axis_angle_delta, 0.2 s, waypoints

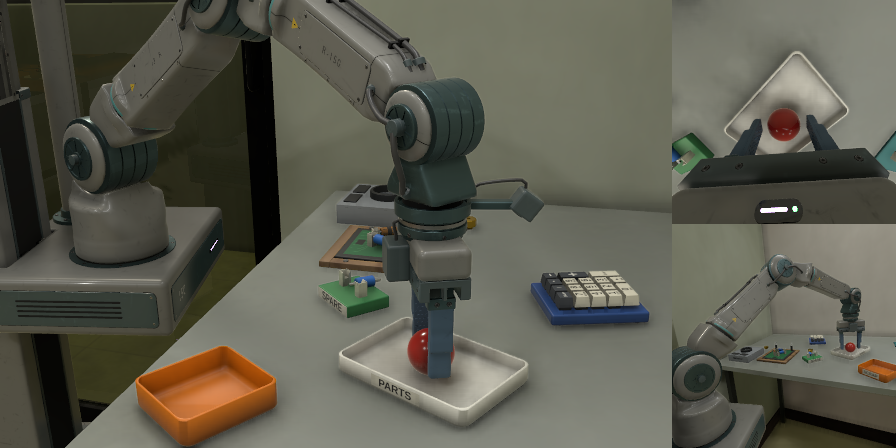R 535 -427 33, 0 -1 -100, 19 -98 1, 64. Camera 512 -1092 396, -9 94 -33, 100 9 -3

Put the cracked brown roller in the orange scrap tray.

position: -0.2 0.8 2.2
